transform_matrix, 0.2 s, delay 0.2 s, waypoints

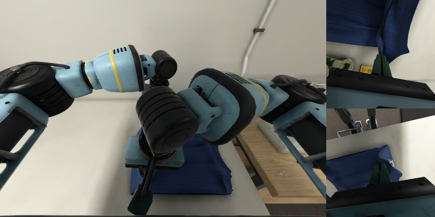R 274 36 1062, 1 19 -98, -1 98 19, 5. L 509 43 1051, 0 21 -98, 0 98 21, 2. Base. Head 0 42. Camera 166 0 1380, 74 0 -67, 0 -100 0
right matrix: -1.000 -0.013 0.013 0.274 -0.010 0.982 0.187 0.036 -0.015 0.187 -0.982 1.062; gripper: 0.005
left matrix: -1.000 -0.002 0.000 0.509 -0.002 0.979 0.205 0.043 0.000 0.205 -0.979 1.051; gripper: 0.002
base: 0.000 0.000 0.000
head: 0.001 0.732

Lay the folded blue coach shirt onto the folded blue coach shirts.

right gripper: 0.007
left matrix: -1.000 -0.002 0.000 0.509 -0.002 0.979 0.206 0.044 0.000 0.206 -0.979 1.051
base: 0.000 -0.006 0.000
head: -0.001 0.732
